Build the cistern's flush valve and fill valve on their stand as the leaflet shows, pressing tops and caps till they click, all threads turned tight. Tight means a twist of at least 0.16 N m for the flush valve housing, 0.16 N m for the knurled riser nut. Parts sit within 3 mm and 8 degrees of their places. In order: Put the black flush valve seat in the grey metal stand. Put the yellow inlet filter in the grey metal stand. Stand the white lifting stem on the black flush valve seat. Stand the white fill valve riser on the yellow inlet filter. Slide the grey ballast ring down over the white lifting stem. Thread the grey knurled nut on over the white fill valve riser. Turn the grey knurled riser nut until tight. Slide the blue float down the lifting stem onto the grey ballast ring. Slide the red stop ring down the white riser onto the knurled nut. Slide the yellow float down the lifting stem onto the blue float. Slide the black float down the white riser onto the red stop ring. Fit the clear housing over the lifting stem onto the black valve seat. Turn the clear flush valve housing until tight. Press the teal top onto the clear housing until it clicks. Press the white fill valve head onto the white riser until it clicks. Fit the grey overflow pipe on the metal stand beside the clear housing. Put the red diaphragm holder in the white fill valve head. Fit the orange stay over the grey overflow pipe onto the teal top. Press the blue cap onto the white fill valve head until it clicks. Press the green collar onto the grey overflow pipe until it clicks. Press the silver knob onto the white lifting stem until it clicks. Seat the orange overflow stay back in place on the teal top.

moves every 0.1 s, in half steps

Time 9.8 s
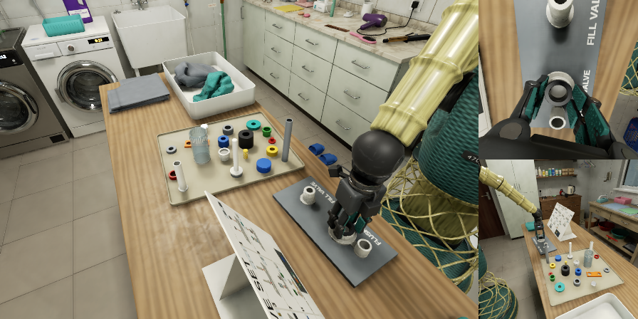C542 R563639340500600500597500524045e629498396

hold
R500504500500500500514
hold
hold
hold
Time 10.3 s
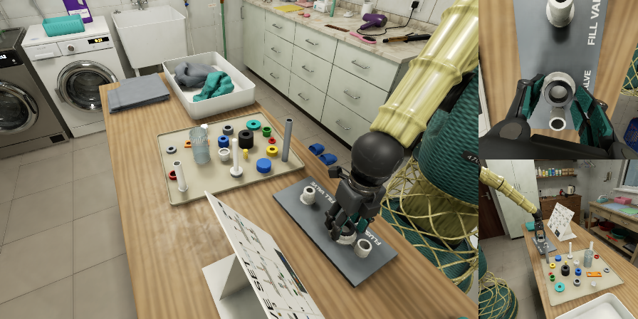C542 R562640340500600500597500525059e629498395

R500494500
R498478501
R494462507500500500467
R482454528500504500500
R463452550500510500500e505480535
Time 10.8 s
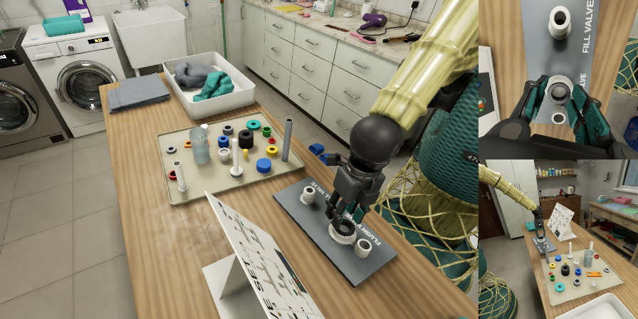C542 R559631345500600500597500522033e631495400

R449462567500514500500e492484536
R443476577500514500500e480488538
R438486581500514500500e473494537
R437492584500516500500
R439496583502516499500
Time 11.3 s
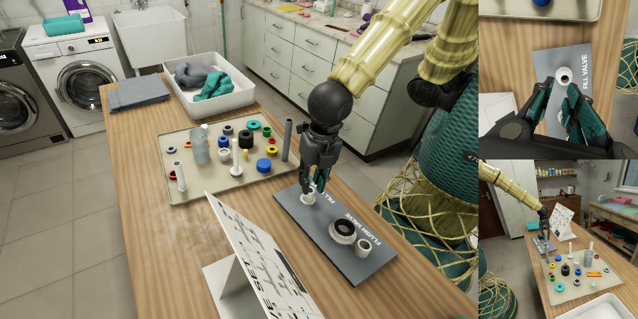C542 R543626366501600499600500508026e625492411

R438500581503516501500
R438504581501516502500e468504526
R439504583501516502500e466506526
R437506584501516502500e461508526
R438508581500516500500e459512525
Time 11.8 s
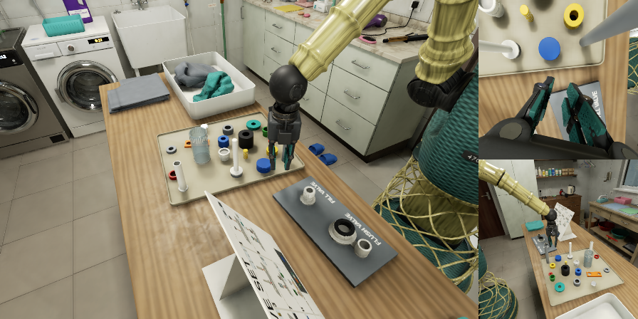C542 R525627389500600499600500492026e614493420

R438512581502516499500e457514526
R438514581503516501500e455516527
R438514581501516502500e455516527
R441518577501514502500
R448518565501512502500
